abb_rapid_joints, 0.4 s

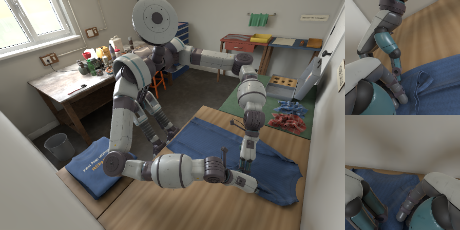R joints 67 47 -37 96 63 -54 38, 819 -217 29, -1 53 -85, 100 2 1, 20, tips 21 38 153, 30 78 154, 6 78 154. L joints 114 23 -100 87 88 -38 -3, 774 -135 26, 1 -4 -100, -39 92 -4, 30, tips 21 -33 153, 30 -83 155, 6 -84 154. Torso joints 396. Base. Camera 836 -713 797, -52 58 -63, 79 61 -8
T_ROB_R: MoveAbsJ [67.5,46.8,-37.0,96.0,63.4,-53.5,37.8], vmax, fine, tool0;
T_ROB_R: g_MoveTo 19.5;
T_ROB_R: Set_thumb [21.4,38.1,153.0];
T_ROB_R: Set_index [29.6,78.1,154.3];
T_ROB_R: Set_middle [6.0,78.0,154.2];
T_ROB_L: MoveAbsJ [114.5,22.7,-100.4,86.7,87.8,-37.6,-3.1], vmax, fine, tool0;
T_ROB_L: g_MoveTo 30.3;
T_ROB_L: Set_thumb [21.4,-32.6,153.4];
T_ROB_L: Set_index [29.6,-83.2,154.5];
T_ROB_L: Set_middle [6.0,-83.6,154.4];
Set_torso [395.6];
Set_base [0.0,0.0,0.0];

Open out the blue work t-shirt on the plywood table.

T_ROB_R: MoveAbsJ [67.5,46.7,-37.1,95.7,63.6,-53.6,37.7], vmax, fine, tool0;
T_ROB_R: g_MoveTo 21.1;
T_ROB_R: Set_thumb [21.2,37.8,153.0];
T_ROB_R: Set_index [29.5,78.1,154.7];
T_ROB_R: Set_middle [5.1,79.9,154.6];
T_ROB_L: MoveAbsJ [114.0,22.6,-100.5,86.4,87.5,-37.3,-3.3], vmax, fine, tool0;
T_ROB_L: g_MoveTo 46.8;
T_ROB_L: Set_thumb [21.4,-24.6,153.4];
T_ROB_L: Set_index [29.6,-92.6,154.5];
T_ROB_L: Set_middle [6.0,-91.6,154.4];
